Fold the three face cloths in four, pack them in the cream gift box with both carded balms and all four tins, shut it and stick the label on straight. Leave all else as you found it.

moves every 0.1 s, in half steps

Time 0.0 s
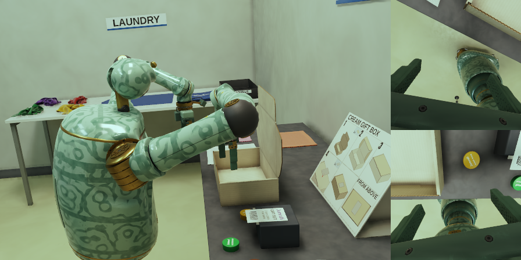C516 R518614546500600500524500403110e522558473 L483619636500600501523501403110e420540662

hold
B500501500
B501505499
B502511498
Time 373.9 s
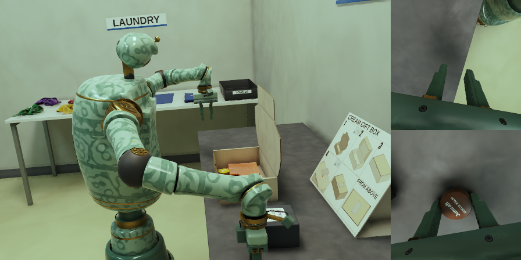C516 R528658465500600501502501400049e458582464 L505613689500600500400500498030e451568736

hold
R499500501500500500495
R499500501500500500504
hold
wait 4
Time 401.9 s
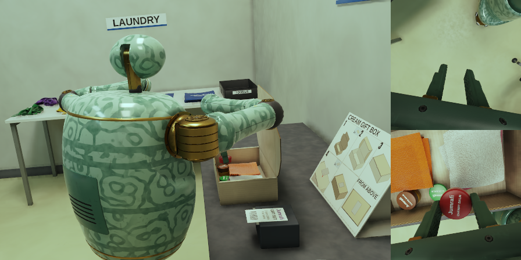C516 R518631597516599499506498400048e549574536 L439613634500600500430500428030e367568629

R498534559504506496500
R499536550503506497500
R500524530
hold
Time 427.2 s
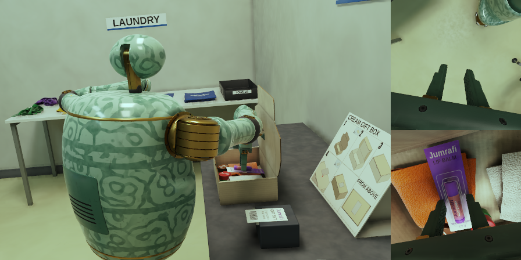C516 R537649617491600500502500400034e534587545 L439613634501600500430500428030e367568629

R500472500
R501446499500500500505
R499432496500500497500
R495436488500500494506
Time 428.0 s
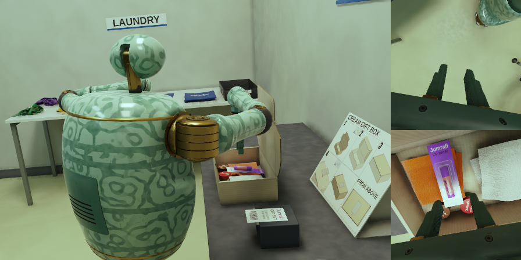C516 R534629613497600500502500400045e543579541 L439613634501600500430500428030e367568629

R499498499500500500500
hold
R499500499
hold
R497500494
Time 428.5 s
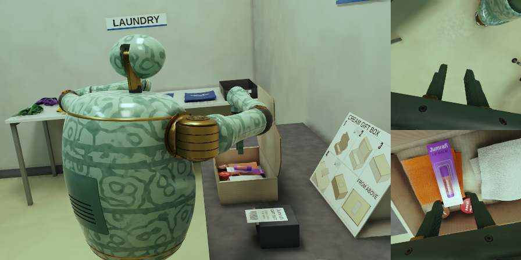C516 R534629613497600500502500400045e543579541 L439613634501600500430500428030e367568629

R488498473
R479496448
R477496434
R477496428499500499500
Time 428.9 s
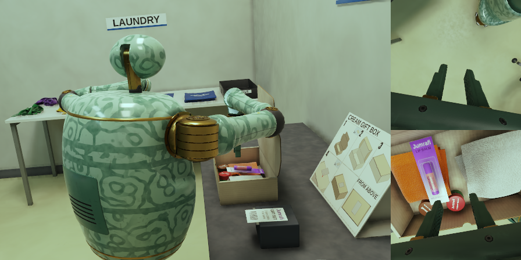C516 R530629602497600500502501400045e551579534 L439613634501600500430500428030e367568629

R479498427
R482498427
R485498424
R488496422499500499500
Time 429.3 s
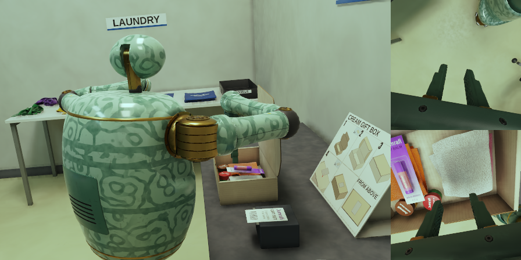C516 R526628587498600500502500400045e560578524 L439613634501600500430500428030e367568629

R492496418
R492496415
R495496412499502499500e532494440
R500496408e531484436
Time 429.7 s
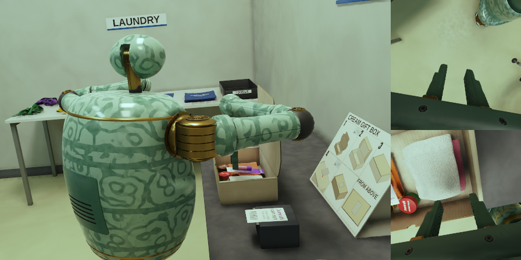C516 R525628569500600501502501400045e567576512 L439613634501600500430500428030e367568629

R504496404e531472428
R511496400
R520498397
R528498395
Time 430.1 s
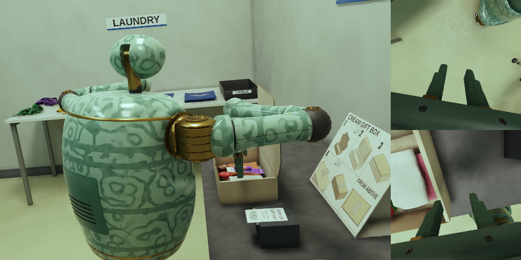C516 R528628549500600501501501400045e573572494 L439613634501600500430500428030e367568629

R535498397
R544498403
R559498413
R574498421
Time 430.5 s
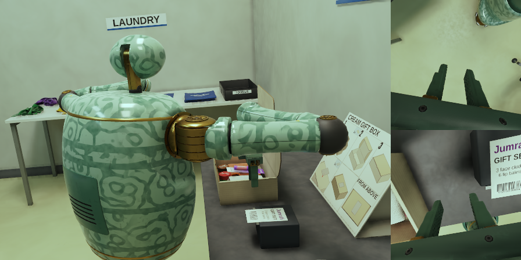C516 R538627529500600501501501400045e574572469 L439613634501600500430500428030e367568629

R580498424
R575500422
R564500416499502499500
R552498409499504499500
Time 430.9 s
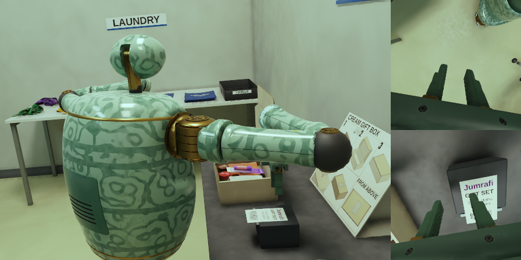C516 R553627512500600500501500400045e566572443 L439613634501600500430500428030e367568629

R542498404499506501500
R538500405499506501500
R538500408499506499500
R536500412499506499500
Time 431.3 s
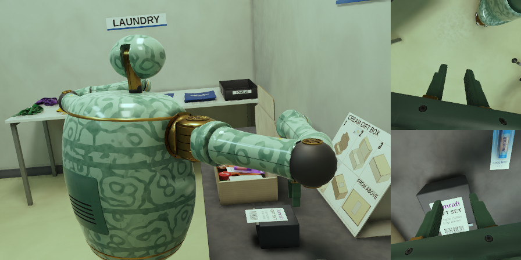C516 R561627493500600500496500400045e551570423 L439613634501600500430500428030e367568629

R536504412499508499500
R535508414500510500500
R533512418500510500500
R531514425500508500500
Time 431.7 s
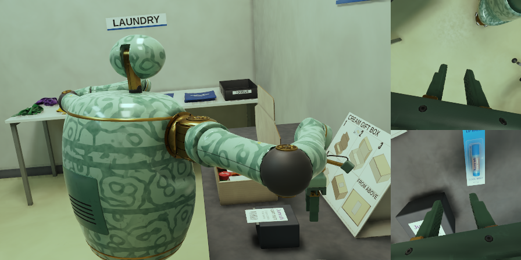C516 R568629475500600501490501401045e536568411 L439613634501600500430500428030e367568629

R530516435497508500500
R528520447497508500500
R524530459499506499500
R521542467500506500500
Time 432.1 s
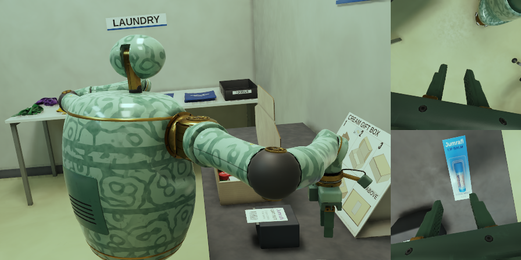C516 R574635464500600500485500401045e530568408 L439613634501600500430500428030e367568629

R519554474500508500500e497516497
R516560479
R510540491500504497500
R503514497
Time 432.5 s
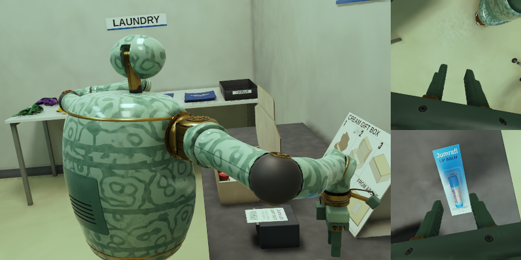C516 R577645461500600500481500402045e530570408 L439613634501600500430500428030e367568629

R500500500500500500500
hold
hold
R499516501
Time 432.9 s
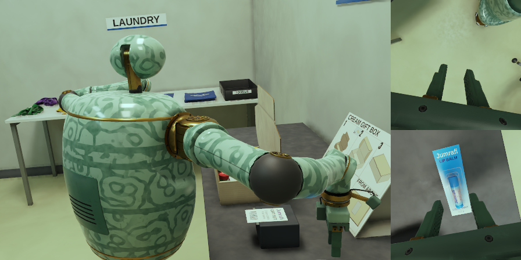C516 R577645461500600500481500402045e531570408 L439613634501600500430500428030e367568629

R497532500
R499542499
R499542499
R500540500501502499500
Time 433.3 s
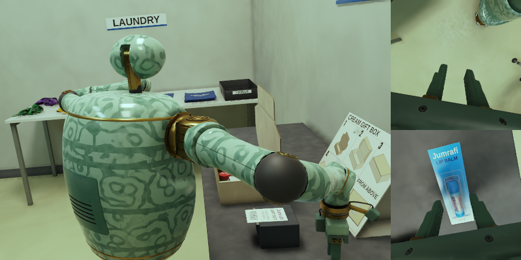C516 R577654461500600500481500402045e533571409 L439613634501600500430500428030e367568629

R500536500e506512503
R499522499e501510501
R500508500
R500500500
hold
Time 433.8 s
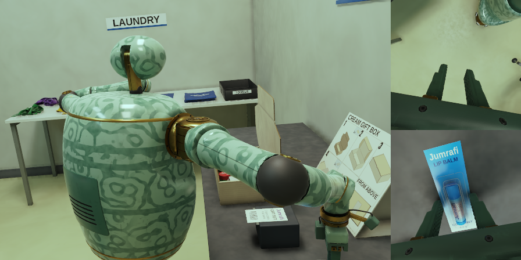C516 R577658461500600500481500402045e534572410 L439613634501600500430500428030e367569629

R499500499500500500497
hold
R500498500500500500497
hold
